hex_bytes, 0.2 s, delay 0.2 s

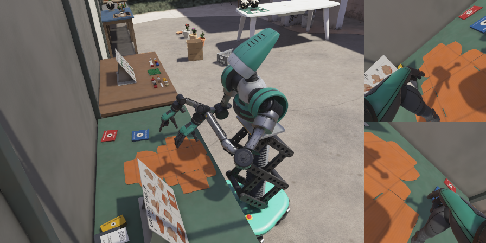R -181 1032 1588, -4 100 1, -96 -3 -29, 72, tips 15 -12 123, 15 105 124, 6 44 75, -10 40 67, -21 39 60. L -53 932 1285, 0 100 0, 97 0 24, 96, tips 15 12 123, 21 -106 124, 4 -106 125, -13 -107 122, -28 -104 102. Base. Camera 1122, -4 53 85, 100 8 0

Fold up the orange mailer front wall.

8517ED8368578277DE3F9800800800800800800800800800800800800800800800800800800800800800000800800800800800800800800800800800800800800800800800800
